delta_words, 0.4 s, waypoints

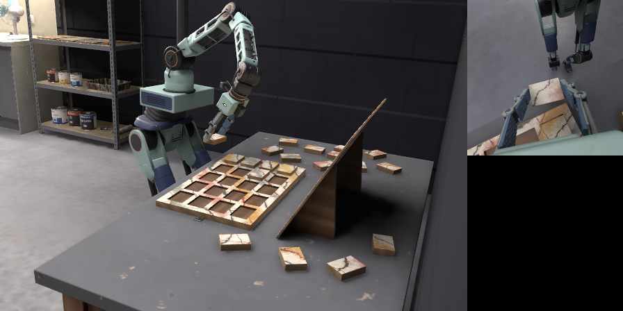R -48 498 1658, -40 87 30, 61 0 79, 74. Base. Camera 599, 1 33 94, 100 -4 0

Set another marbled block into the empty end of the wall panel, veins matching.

R left 1 near 1 tipaway 0 close 4 B576447539
